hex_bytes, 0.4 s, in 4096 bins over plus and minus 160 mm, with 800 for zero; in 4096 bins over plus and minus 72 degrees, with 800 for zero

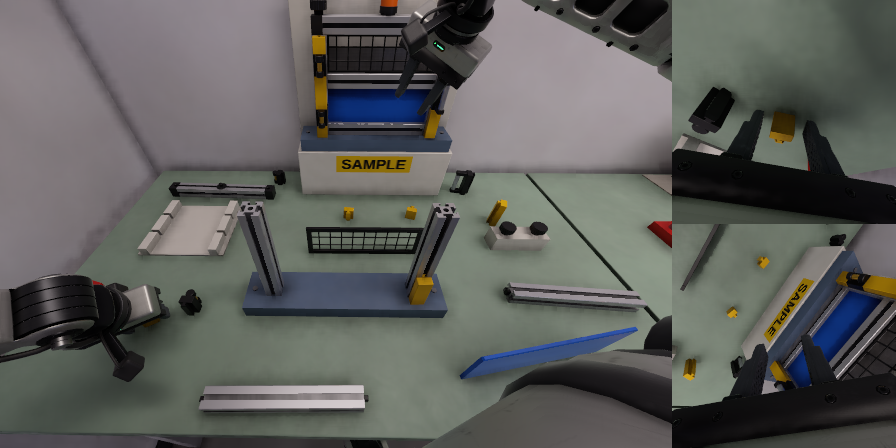R 137 164 481, -17 88 44, -75 -41 53, 41. L -345 455 209, -19 91 36, -88 0 -48, 48. Base. Head -22 45. Camera 478, 0 71 71, 100 0 0

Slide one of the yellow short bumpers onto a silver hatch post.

800800800800800800A0D8037FF806800800800ED7800800800800800
